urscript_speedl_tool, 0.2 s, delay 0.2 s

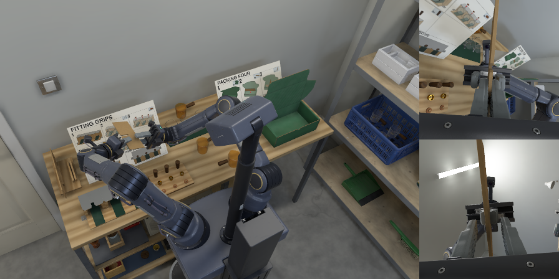R -260 1147 936, -67 -49 -56, -46 86 -20, 32. L -287 1125 909, 46 42 78, 46 -87 20, 3. Base. Camera 2323, 4 77 64, 100 -5 0

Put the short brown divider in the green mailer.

speedl(in_tool([-0.002, -0.004, -0.005, 0.00, 0.00, 0.00]), a=5) # right
rq_move(181) # right
speedl(in_tool([0.000, 0.000, 0.000, 0.00, 0.00, 0.00]), a=5) # left
rq_move(255) # left
set_base([0.000, 0.000, 0.00])
